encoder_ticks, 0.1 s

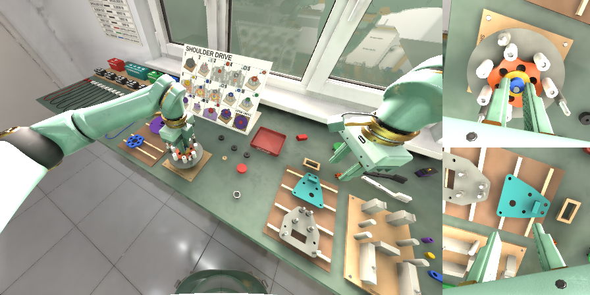R joints 140 71 -121 132 -112 102 -64, 406 -302 172, -1 0 -100, 100 0 -1, 40. L joints 88 30 -76 96 -146 119 86, 547 133 83, 0 1 -100, 90 -44 0, 17. Torso joints 190. Base. Head 0 51. Camera 212 0 495, 63 0 -78, 0 -100 0
3639,2854,673,3546,773,3210,1316,40,3048,2392,1187,3138,389,3406,3031,17,190,0,0,2048,2048,2629

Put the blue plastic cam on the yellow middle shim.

3639,2854,673,3545,773,3210,1316,40,3046,2391,1187,3136,389,3404,3030,31,190,0,0,2048,2048,2629
